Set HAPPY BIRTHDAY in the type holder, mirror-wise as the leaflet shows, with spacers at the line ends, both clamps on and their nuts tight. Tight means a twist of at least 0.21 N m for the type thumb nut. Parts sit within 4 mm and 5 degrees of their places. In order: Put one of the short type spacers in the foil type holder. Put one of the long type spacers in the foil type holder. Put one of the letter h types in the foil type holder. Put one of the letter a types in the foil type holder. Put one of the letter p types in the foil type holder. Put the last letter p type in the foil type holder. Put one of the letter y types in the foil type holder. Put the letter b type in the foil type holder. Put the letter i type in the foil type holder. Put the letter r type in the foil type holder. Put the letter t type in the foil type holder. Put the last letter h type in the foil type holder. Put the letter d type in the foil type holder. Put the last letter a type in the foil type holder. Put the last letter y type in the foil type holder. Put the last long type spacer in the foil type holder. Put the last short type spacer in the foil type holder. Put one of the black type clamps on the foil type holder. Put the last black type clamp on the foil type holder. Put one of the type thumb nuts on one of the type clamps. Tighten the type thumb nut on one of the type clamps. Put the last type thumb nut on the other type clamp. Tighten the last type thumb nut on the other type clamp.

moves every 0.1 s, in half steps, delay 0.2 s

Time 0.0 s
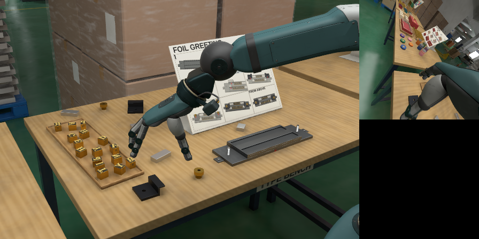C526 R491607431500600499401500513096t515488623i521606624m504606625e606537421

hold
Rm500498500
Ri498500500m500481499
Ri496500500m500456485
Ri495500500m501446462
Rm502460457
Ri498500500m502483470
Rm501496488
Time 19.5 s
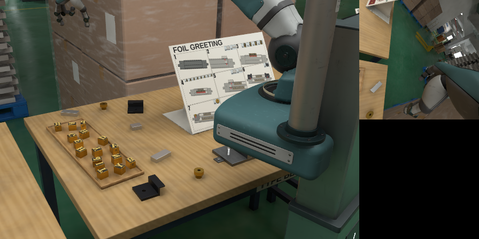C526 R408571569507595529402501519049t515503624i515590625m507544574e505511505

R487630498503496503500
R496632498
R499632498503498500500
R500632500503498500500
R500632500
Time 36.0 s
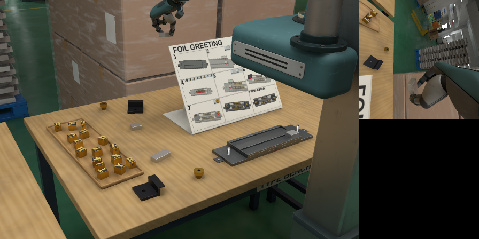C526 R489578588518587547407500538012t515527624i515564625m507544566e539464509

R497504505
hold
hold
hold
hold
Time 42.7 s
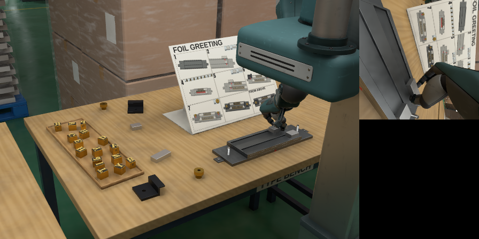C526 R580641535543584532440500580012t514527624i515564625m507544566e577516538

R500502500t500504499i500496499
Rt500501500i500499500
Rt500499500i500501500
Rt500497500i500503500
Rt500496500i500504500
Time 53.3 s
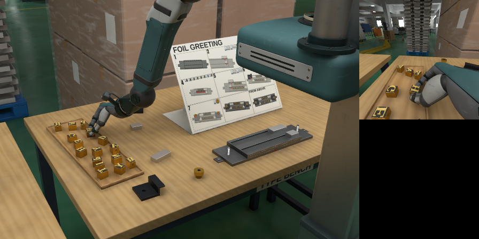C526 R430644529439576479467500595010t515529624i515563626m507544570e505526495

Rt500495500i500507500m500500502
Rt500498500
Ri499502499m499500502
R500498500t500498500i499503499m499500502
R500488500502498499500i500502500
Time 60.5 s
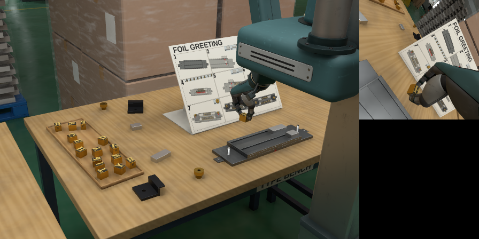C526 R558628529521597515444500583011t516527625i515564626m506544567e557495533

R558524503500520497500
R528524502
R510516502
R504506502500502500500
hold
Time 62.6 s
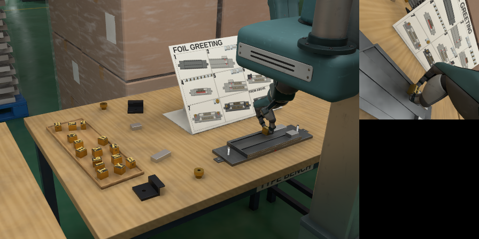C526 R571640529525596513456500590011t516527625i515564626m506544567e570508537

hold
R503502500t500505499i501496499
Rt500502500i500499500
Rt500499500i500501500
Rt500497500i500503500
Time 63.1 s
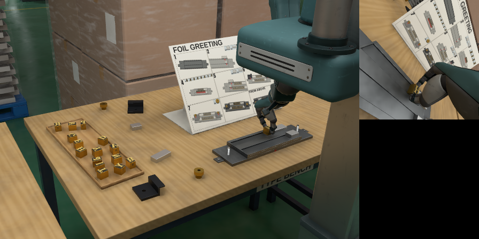C526 R572640530526596513456500590012t516527625i515565626m506544567e571509537

Rt500495500i500505500
Rt500495499i500506499m500500502
Rt500498499i500504499m500501504
Ri500501500
Rt500501500m500501503
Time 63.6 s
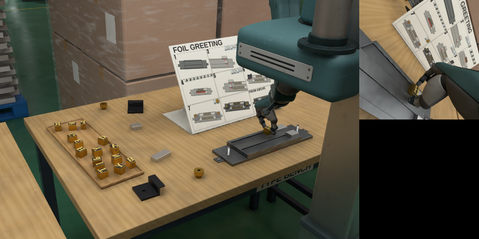C526 R572640530526596513456500590020t515522624i515571625m506544569e571509537

Rm500500502
Rm500500502
hold
Rm500500502
hold
Rm500499501
R500498500t500499500i500501499m500499501
R500488500
R494474500i500501500
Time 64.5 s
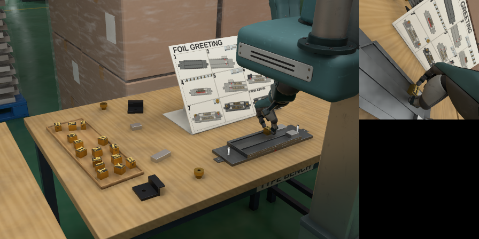C526 R572640530526596513456500590019t515523624i515571626m507544574e571509537

R478456496500494503500
R454446490500490506500
R419456480499484511500
R391474475499480517500
R376488473496480520500
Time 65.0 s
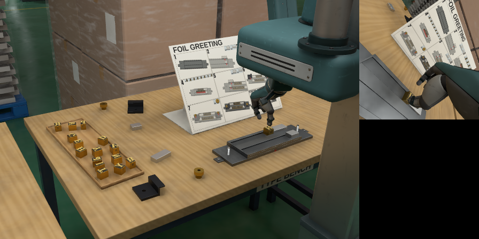C526 R563630528521597514450498586021t515522624i515572626m507544574e561499535

R372496471494482524500
R370500469491486526500
R370500469488490526500
R370500469485494526500
R369500471484498527500
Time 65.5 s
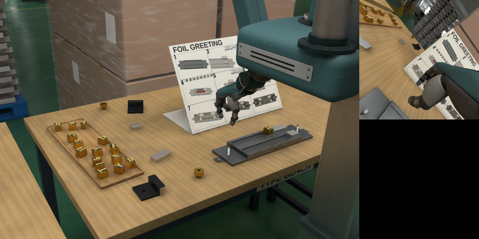C526 R530628521500599510439492579021t515522624i515572626m507544574e533496522

R369502471482500528500
R370500469481502527500
R370500469478504524500
R372500471479504521500
R372500471479504521500
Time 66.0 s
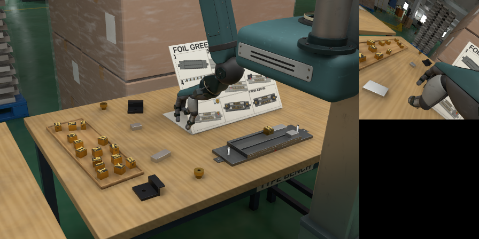C526 R496629513478597494442491581021t515522624i515572626m507544574e515494506

R372502471480504520500
R373506469480504517500
R377510471481504514500
R398526477485502510500
R425542483489502509500
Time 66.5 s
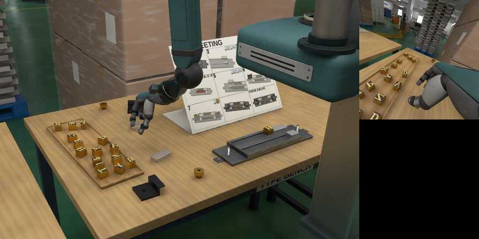C526 R463630505463590479446498584021t515522624i515572626m507544574e505496492

R461542491494502505500
R487534498497502503500
R500518500
R501506502
hold
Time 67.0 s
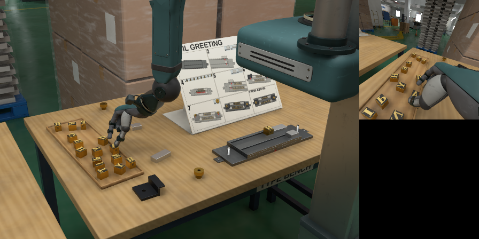C526 R452638503459587474447500585021t515522624i515572626m507544574e502506489

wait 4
R502510499502498499500
R503522500503496495500
R503526500505494493500
R501524502503494495500t500504500i500495500
hold
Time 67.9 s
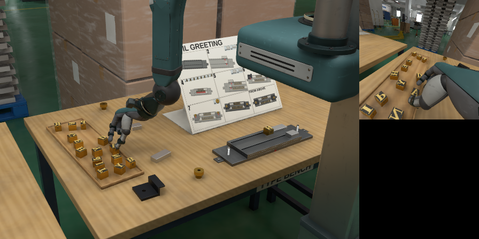C526 R453641503461589475446500584021t515522624i515572626m507544574e501509489

R500504500502498499500t500504500i500494500
R500500500t500504500i500494500
Ri500494500
Rt500503500i500500499
R502500499t499500500i500497499m500500499
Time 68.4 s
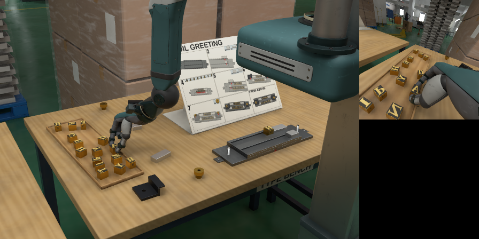C526 R453644503464590475444500583012t516527624i515565626m507543574e501511489

R502500493498500501500
R501500489500498500500
R498500483512480487500m500500499
R497498479523458472500t500501500
R493496477535438464500i500498500
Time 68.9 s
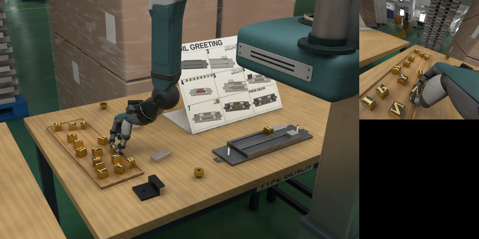C526 R453644501467591476439499580013t515526624i515564626m507544573e501510488

R493496477544428465500t501501500
R494498481549422471500
R495500485551420477500
R498500489554424485500
R501500489553428494500
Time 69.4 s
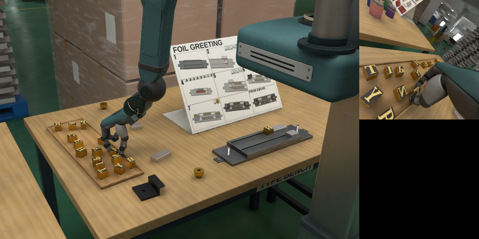C526 R453644498501600506404499528013t516526625i515564626m507544573e499505483

R502502490543446497500
R502502493530464501500t499501499
R502500496514482501500
R502500499506494500500
hold
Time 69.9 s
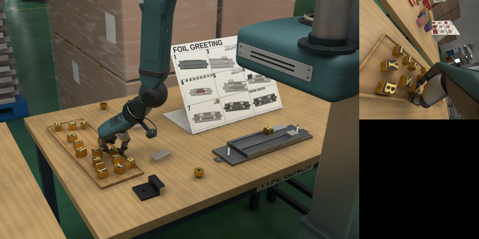C526 R453644497495592538401500486013t515526624i515564626m507544573e498507480

hold
R500498500t500504500i500497499m500500499
R500496500t501506499i501495498m500500497
R500486500
R503472500t501506499i501495499m500500497
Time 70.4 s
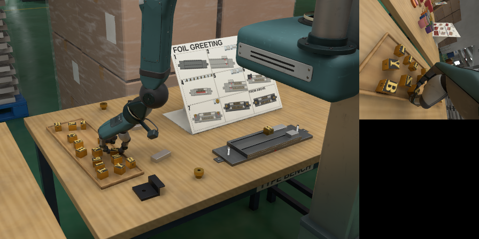C526 R453644497494592538401500485012t515526624i515564625m507544572e498506480

R511450504t500506499m500500497
R528434508500504500500m500500497
R560438517500508500500
R593454525500512500500
R615474533500516500500
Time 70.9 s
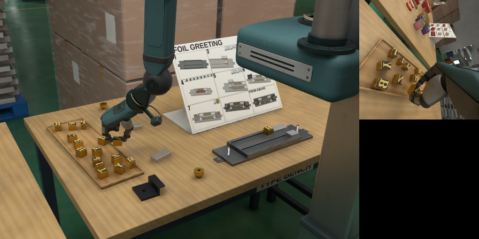C526 R459631498495592539401500488011t515527624i515564626m507544567e501494481

R624490536500520500500
R626500536500522500500
R625502537502524499500
R625502537502526499500
R625500537502528499500
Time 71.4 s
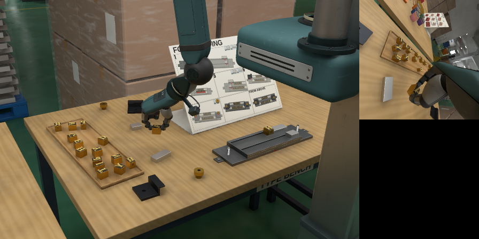C526 R490628506501592539400499506011t515527624i515564626m507544567e508491494

R625500537502530499500
R625500537502534499500
R628502538502536499500
R628500538502540499500
R625500537500542497500
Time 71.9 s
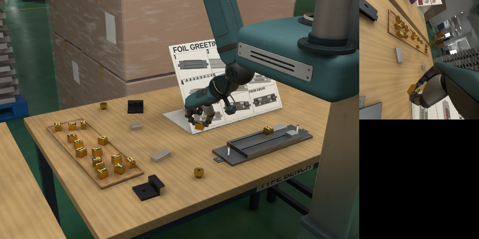C526 R522628515512592537406499533011t515527624i515564626m507544567e521496513

R625500537500544497500
R625502537502546499500
R624504536502546499500
R608512533502542499500
R589520526502534499500
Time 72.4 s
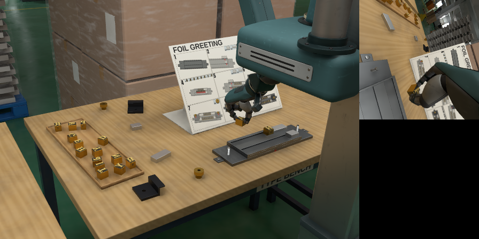C526 R553628523526592530425500566011t515527624i515564626m507544567e548501531

R557524517502520499500
R528524508500510497500
hold
R503506500
R501500502
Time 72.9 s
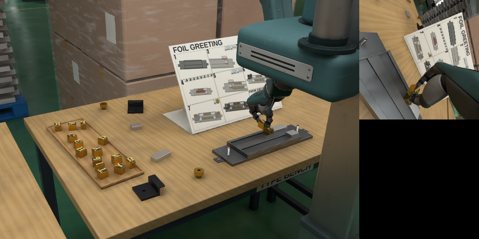C526 R566633526531592525437500578011t515527624i515564626m507544567e562507536

hold
R500498500500500500500
hold
R500500500
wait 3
R500508500
R499518498498502501500
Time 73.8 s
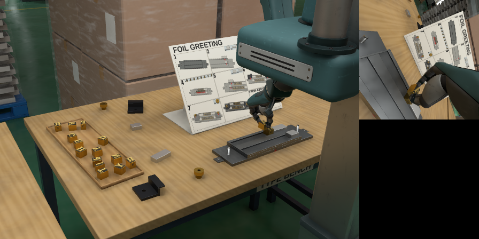C526 R566634527531592525437500578011t515527624i515564626m507544567e563507536

R499522498
R500520497
R502516499
R500512500
R500508500
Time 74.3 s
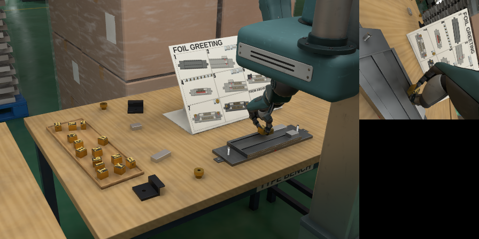C526 R566638526531592524438500579011t515527624i515564626m507544567e563512536

R500508500
R501504502
R504502502t501505499
R505500503502500499500
R505500503
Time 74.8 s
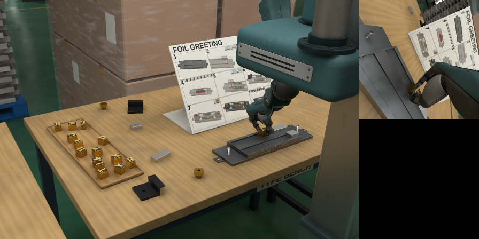C526 R567640526531592524438500579011t515527624i515564626m507544567e563513536

R504500502502500499500
R501502502t501504499i500496499
Rt500501500i500499500
Rt500499500i500501500
Rt500497500i500503500
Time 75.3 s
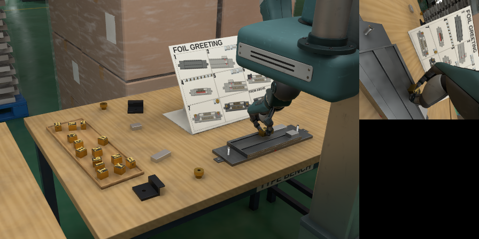C526 R567640527532591525438500579012t516527624i515564626m507544567e564514537

Rt500495500i500505500
hold
Rt500499500i500504500m500500502
Rm500500505
Rm500500506
hold
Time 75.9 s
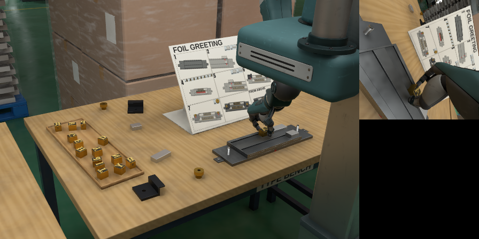C526 R567641527532591525438500579019t516522624i515570626m507544568e564514537

Rt499500500
Rm499500501
hold
Rm500500501
Rm500500501
R500498500t500498500i500501500
R500488500
R497474500t500499500
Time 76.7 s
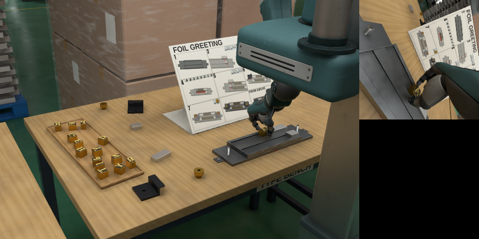C526 R567640527532591525438500579020t515522624i515571626m506543574e564514537

R479454500500496503500
R456444501498492507500
R422454501498488513500
R393472502497484518500
R376486504497484521500
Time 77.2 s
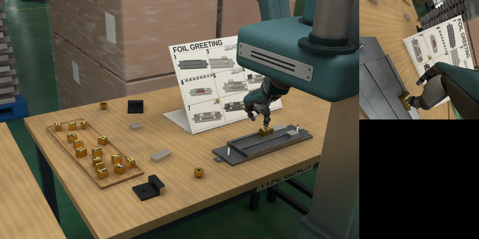C526 R559630527526593526434498575021t515521624i516572626m506543574e555502534

R369494505494488524500
R369498505491494526500
R369500505488498529500
R369500505486502530500
R371500506484506530500
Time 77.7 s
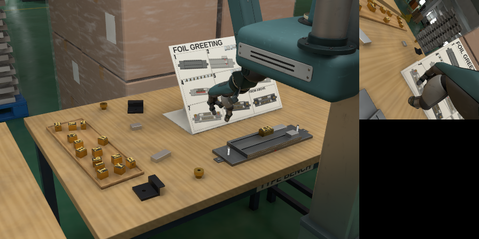C526 R526628529503598521430487570021t515521624i516572626m506543574e532496522

R370498509482510531500
R370498512479512531500
R371500513478514530500
R371500516478516530500
R375500518478516530500
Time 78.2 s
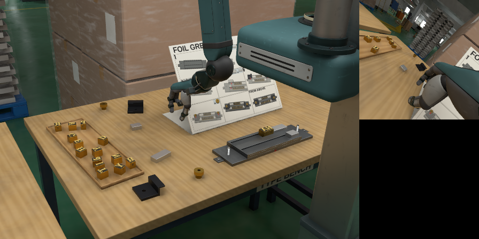C526 R491629531479598506441483579021t515521624i516572626m506543574e519495511

R375500518477518528500
R375502521477518528500
R375502521477516525500
R376502522478516524500
R376502522480514523500
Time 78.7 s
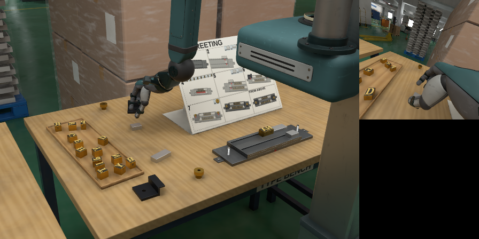C526 R458629536455589491458488590021t515521624i516572626m506543574e512501504

R376506522480512520500
R382512523483512517500
R402528521486510515500
R429542516491506511500
R464544510494504505500
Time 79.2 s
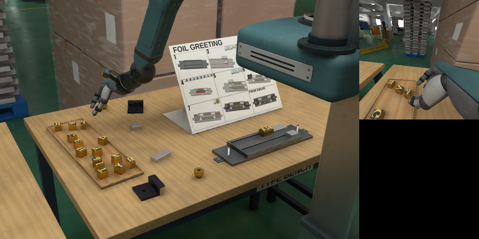C526 R426631541440578482469498595021t515521624i516572626m506543574e507517499

R492534507497504503500
R504520505
hold
hold
hold
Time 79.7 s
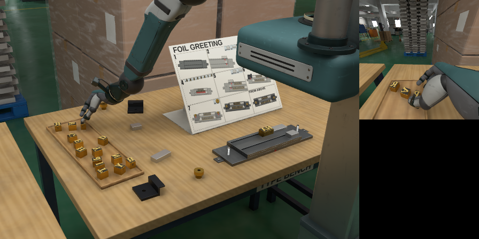C526 R421638542438576481471500596021t515521624i516572626m506543574e507528498

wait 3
R500510500
R500522500
R502528499
R503526500t500505500i499494500
R501514502
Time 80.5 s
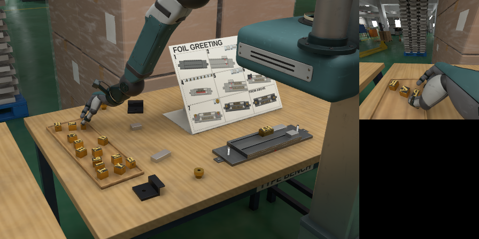C526 R421641542438576481471500596021t515521624i516572626m506543574e508532497

Rt500505500i500493499
Rt500504500i501493499
R502500499t500504500i500496500
Rt500501500i500499500
Rm500500499
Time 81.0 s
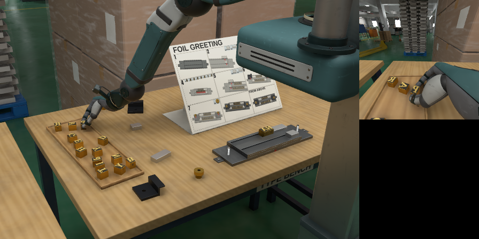C526 R421644542438576481471500596012t515527624i515565626m506543574e509535497

R505500496t500499500
R509500492502498499500m500500498
R511498488507488483500
R509496487514474467500
R504494486522458452500t500502499i500497499
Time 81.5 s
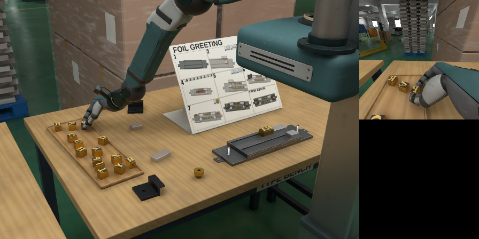C526 R423644541439577481470500595013t515526625i515565626m506544573e508532497

R501494486531442444500
R498494486538430446500
R498496486542424453500t500502500
R497498487545422461500
R496498490548422469500
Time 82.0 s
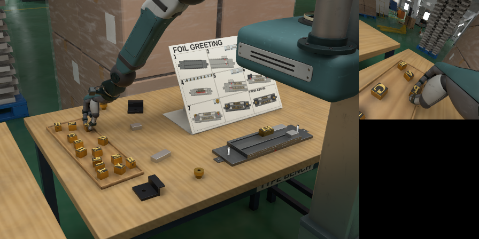C526 R425644538486598487429499571013t515526624i515564625m506544572e506527496

R498500489551424477500
R498500489552430484500
R501502492543446492500
R500500494531464497500
R502500496516482500500
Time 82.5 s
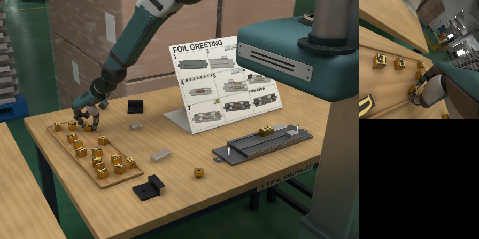C526 R426644536504595530401500512013t515526625i515564625m506544572e504526493

hold
R500500500500500500500
hold
Rt500504499i500497500
R500498500t500506499i500495499m500500498
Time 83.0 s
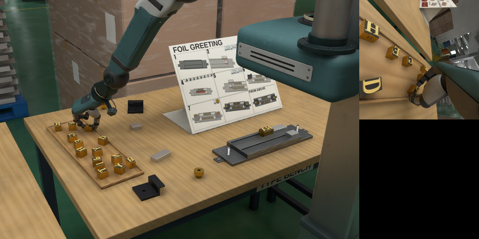C526 R426644536500592540400500501013t515526625i515564625m506544572e504526492

R500496500i501495499m500500497
R500486500t500506499m500500497
R503472500i501495499m500500497
R511452498m500500497
R527434498500502500500
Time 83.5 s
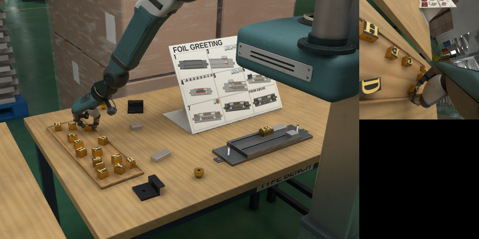C526 R425642536500592540400500501011t515527624i515564625m506544569e504523493

R560434496497506500500
R593446494497510500500
R617464492494514500500
R628480492494516500500
R629490494494516500500
